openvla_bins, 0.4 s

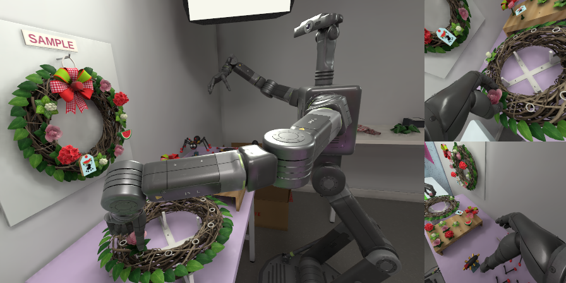R 48 -315 1204, 13 97 -22, -99 11 -12, 96, tips 15 -12 123, 21 106 124, 4 106 125, -13 107 122, -28 104 102. L -182 242 483, 7 96 27, 57 18 -80, 17, tips 15 -28 124, 24 -61 125, 6 -60 125, -10 -41 59, -21 -41 54. Base. Camera 404, -7 -96 -27

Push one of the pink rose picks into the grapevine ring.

128 128 128 128 128 128 255 128 128 128 128 128 128 128 128 128 128 128 128 128 128 128 129 137 130 128 128 128 6 128 128 128 128 128 128 128 128 128 128 128 128 128 128 128 128 128 128
